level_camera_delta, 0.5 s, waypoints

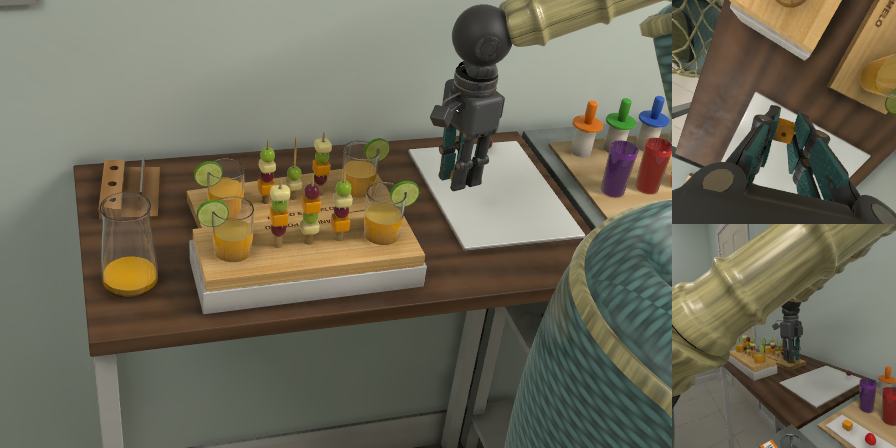R 254 848 1304, 1 100 -1, -46 1 89, 21. Base. Camera 955, 4 59 80, 100 -7 0

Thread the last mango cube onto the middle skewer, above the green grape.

R379465513501507501494 B500500500
